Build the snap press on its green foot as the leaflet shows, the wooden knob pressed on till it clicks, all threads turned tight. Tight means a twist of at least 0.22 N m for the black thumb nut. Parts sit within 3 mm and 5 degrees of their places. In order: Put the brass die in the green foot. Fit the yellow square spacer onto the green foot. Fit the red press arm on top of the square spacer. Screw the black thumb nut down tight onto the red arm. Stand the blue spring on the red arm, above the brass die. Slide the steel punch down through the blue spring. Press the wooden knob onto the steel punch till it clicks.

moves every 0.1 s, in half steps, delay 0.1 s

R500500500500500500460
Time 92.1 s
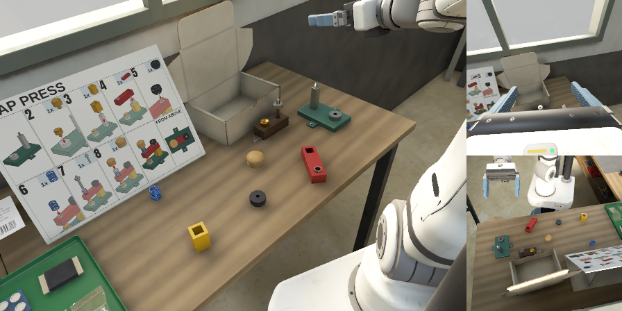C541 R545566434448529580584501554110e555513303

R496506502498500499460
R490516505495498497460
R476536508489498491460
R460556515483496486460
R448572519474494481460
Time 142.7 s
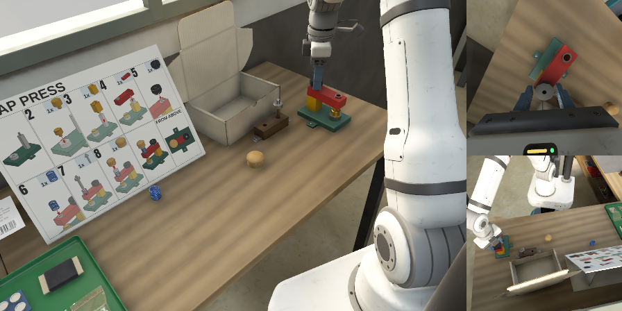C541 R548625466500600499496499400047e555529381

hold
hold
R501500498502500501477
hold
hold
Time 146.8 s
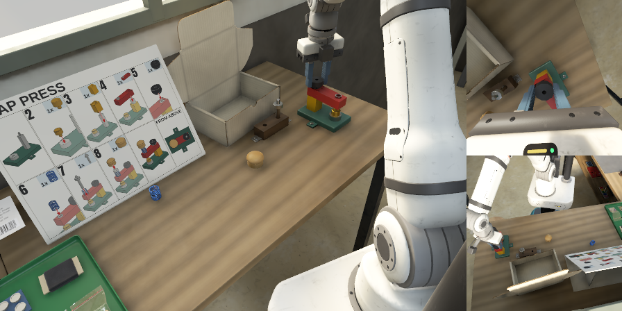C541 R548626466500600500596500527040e555529381

hold
hold
R500500500500492500500
R500500500500456500500
R500500500501416498500
R500500500501392498500
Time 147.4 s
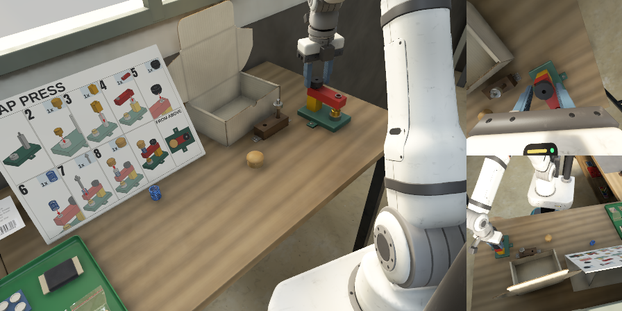C541 R548626466500600500589500545047e555529381

R498498499500388500500
R500498500500386500500
R500500500500386500500
R500500500500386500500
R500500500500386500500
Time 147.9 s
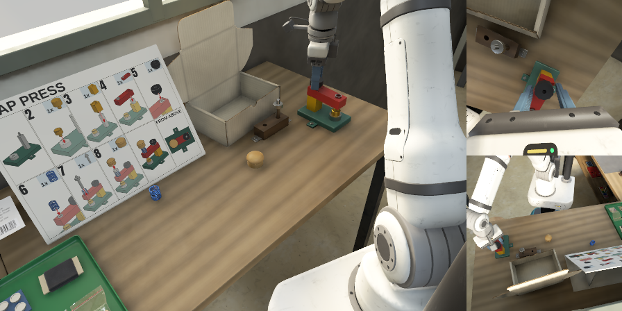C541 R548626466500600500523500597047e555529381

R500500500500386500500
R500500500500386500500
R500500500500386500500
R500498500500386500500
R501498498500388500500
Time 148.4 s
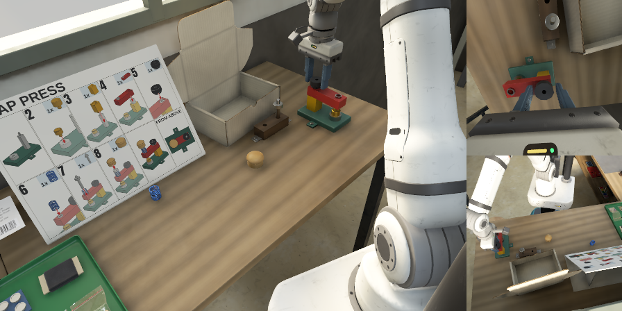C541 R548626466500600500425500566047e555529381

R500498500500388500500
R500500500500386500500
R500500500500386500500
R501500498501386498500
R500500500501386498500
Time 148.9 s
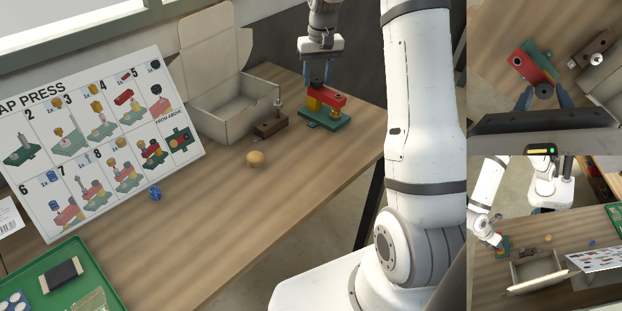C541 R548626466500600500401500484047e555529381

R500500500500386500500
R500500500500386500500
R500500500500386500500
R498498499500386500500
R500500500500386500500
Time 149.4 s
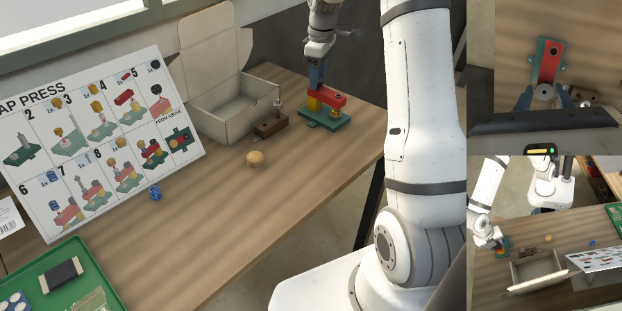C541 R548626466500600500459500409047e555529381

R500500500500394500500
R501500498500430500500
hold
hold
R500498500500500500477
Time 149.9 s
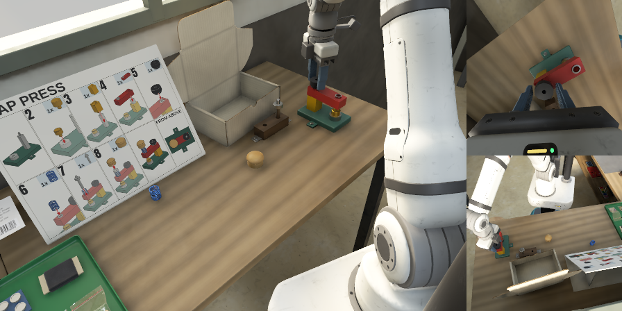C541 R548626466500600500528500404047e555529381

hold
hold
R500500500
hold
hold
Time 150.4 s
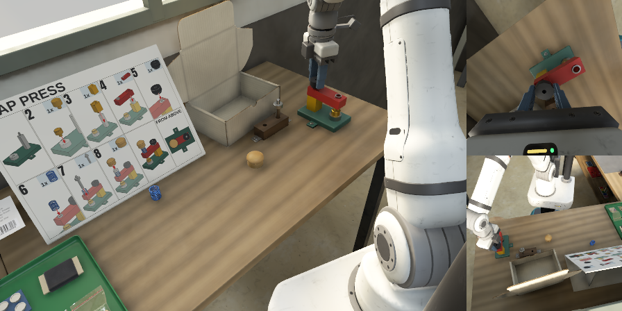C541 R548625466500600500528500404036e555529381

R500500500500508500500
R500500500500544500500
R500500500500584500500
R500500500500608500500
R500500500500614500500
R500500500500614500500
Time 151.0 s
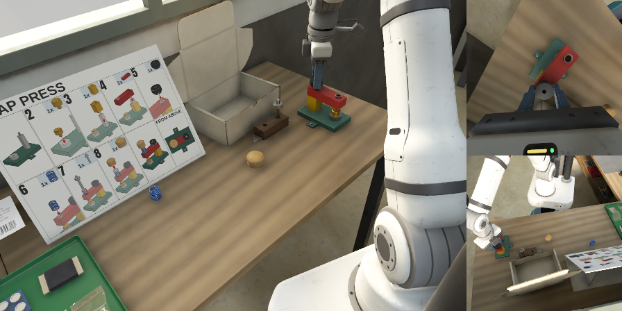C541 R548625466500600500471500404036e555529381

R500500500500614500500
R500500500500614500500
R500500500500614500500
R500500500500614500500
R500500500500614500500
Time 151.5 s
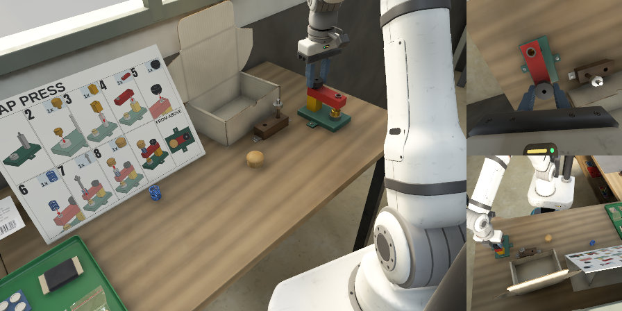C541 R548626466500600500408500462036e555529381

R500500500500614500500
R500500500500614500500
R500500500500614500500
R500500500500614500500
R500500500500614500500
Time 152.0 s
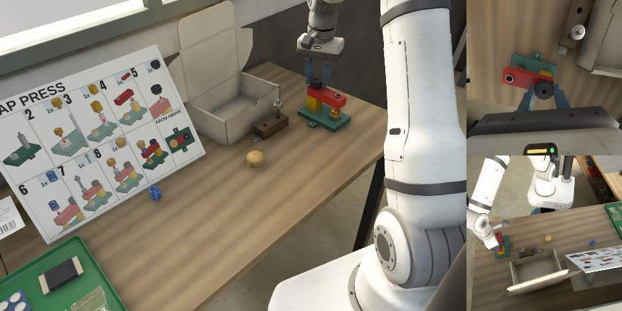C541 R548626466500600500423500563036e555529381

R500500500500614500500
R500500500500614500500
R500500500500614500500
R500500500500614500500
R500498500500614500500
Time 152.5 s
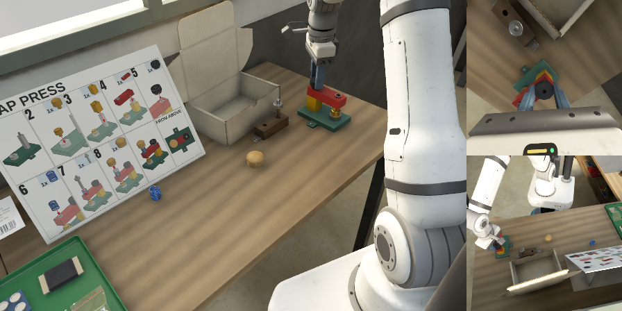C541 R548626466500600500500500600036e555529381

R500498500500614500500
R500498500500614500500
R500498500500614500500
R500498500502608501500
R500498500502572501500
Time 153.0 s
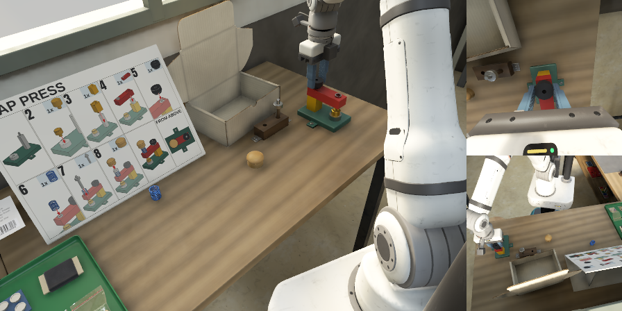C541 R548626466500600500588500547036e555529381

hold
hold
R500498500500500500500
hold
hold
R500498500500500500511
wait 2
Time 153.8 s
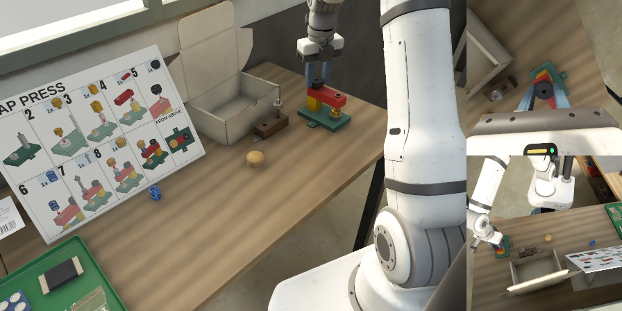C541 R548626466500600500596500527036e555529381

hold
R500500500500476500500
R500500500500434500500
R500500500500402500500
R501500498500388500500
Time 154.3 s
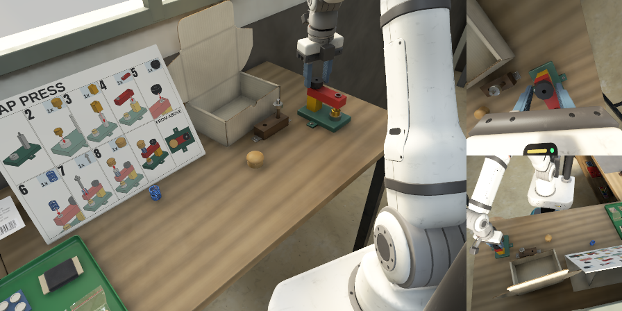C541 R548625466500600500585500553047e555529381

R501500498500386500500
R500500500500386500500
R500500500500386500500
R500500500500386500500
R500500500500386500500
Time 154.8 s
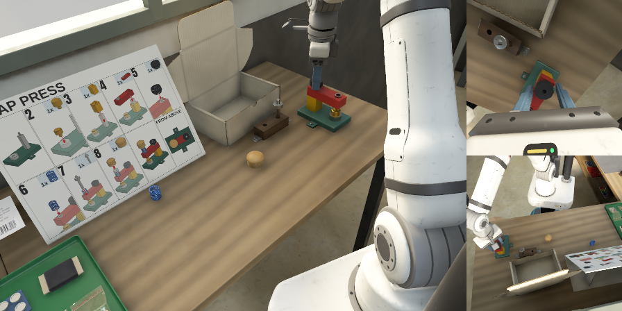C541 R548626466500600500514500599047e555529381

R500500500500388500500
R500500500500386500500
R500498500500386500500
R500498500500386500500
R500500500500386500500
